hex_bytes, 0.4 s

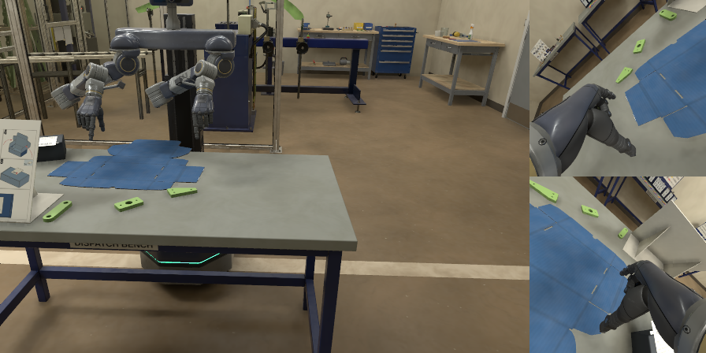R -635 478 1496, 0 100 0, -2 0 -100, 72, tips 15 -12 123, 15 105 124, 6 44 76, -10 40 68, -21 38 65. L -237 456 1477, 0 100 0, 2 0 100, 72, tips 15 12 123, 15 -106 124, 6 -44 75, -10 -40 66, -21 -39 60. Base. Camera 601, 1 40 92, 100 -2 0

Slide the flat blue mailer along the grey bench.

7AB82283C8387EB71C40C80080080080080080080080080080D80C7FF8077FE7E88147D58517D37EE8E3403800800800800800800800800800800800800800800800800800800
